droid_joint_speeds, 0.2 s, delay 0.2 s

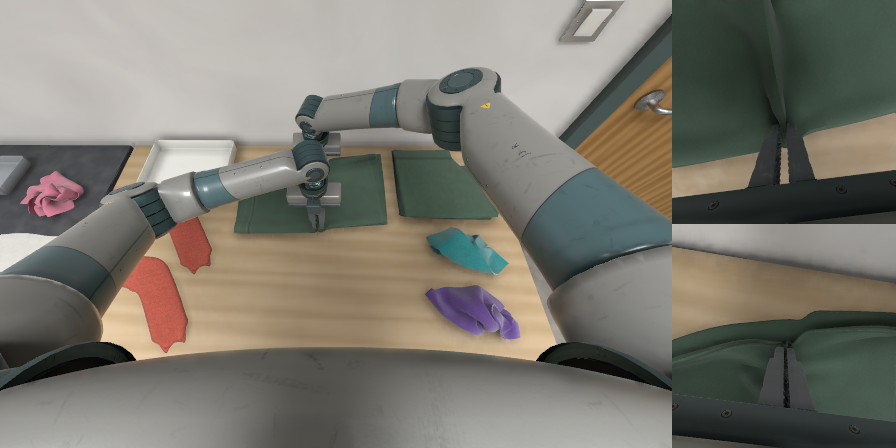R joints 80 -1 -114 59 80 -59 68, 719 53 827, 21 0 -98, 0 -100 0, 3. L joints 52 22 -76 101 55 -94 73, 521 53 818, 0 0 -100, 0 -100 0, 9. Torso joints 802. Base. Head 0 60. Camera 123 1 1510, 50 0 -87, 0 -100 0

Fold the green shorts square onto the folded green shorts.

[0.00, 0.00, 0.00, 0.00, 0.00, 0.00, -0.01, 0.86, 0.00, 0.00, 0.00, 0.00, 0.00, 0.00, 0.00, 0.96, 0.000, 0.000, 0.000, 0.00, 0.00, 0.00]
